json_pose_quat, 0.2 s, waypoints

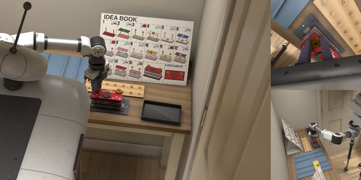R 659 -172 89, 0 0 -100, 85 -52 0, 22. Base. Camera -738 -356 1434, 72 1 -69, 8 -99 7
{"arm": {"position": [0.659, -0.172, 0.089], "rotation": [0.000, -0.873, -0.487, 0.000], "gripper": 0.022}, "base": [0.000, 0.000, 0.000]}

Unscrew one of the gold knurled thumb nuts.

{"arm": {"position": [0.659, -0.172, 0.090], "rotation": [0.000, -0.735, -0.678, 0.001], "gripper": 0.032}}
